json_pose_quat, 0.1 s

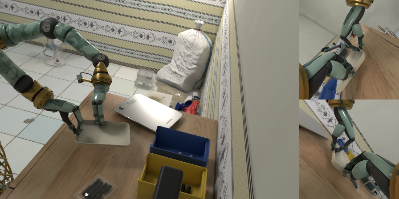R 502 -57 66, 47 -11 -88, 88 1 47, 0, tips 12 34 105, 18 43 104, 4 47 107. L 547 13 66, 26 -25 -93, -25 92 -31, 0, tips 13 -35 104, 17 -45 105, 4 -45 106. Camera 793 -697 621, -12 85 -52, 96 23 15
{"right": {"position": [0.502, -0.057, 0.066], "rotation": [0.210, 0.691, 0.679, 0.135], "gripper": 0.000, "thumb": [0.012, 0.034, 0.105], "index": [0.018, 0.043, 0.104], "middle": [0.004, 0.047, 0.107]}, "left": {"position": [0.547, 0.013, 0.066], "rotation": [0.114, -0.144, 0.972, -0.145], "gripper": 0.000, "thumb": [0.013, -0.035, 0.104], "index": [0.017, -0.045, 0.105], "middle": [0.004, -0.045, 0.106]}}

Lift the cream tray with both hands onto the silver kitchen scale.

{"right": {"position": [0.509, -0.045, 0.066], "rotation": [0.208, 0.677, 0.692, 0.142], "thumb": [0.016, 0.050, 0.098], "index": [0.017, 0.036, 0.102], "middle": [0.004, 0.038, 0.102]}, "left": {"position": [0.550, 0.027, 0.067], "rotation": [0.121, -0.165, 0.968, -0.144], "thumb": [0.015, -0.052, 0.098], "index": [0.017, -0.036, 0.101], "middle": [0.004, -0.037, 0.102]}}
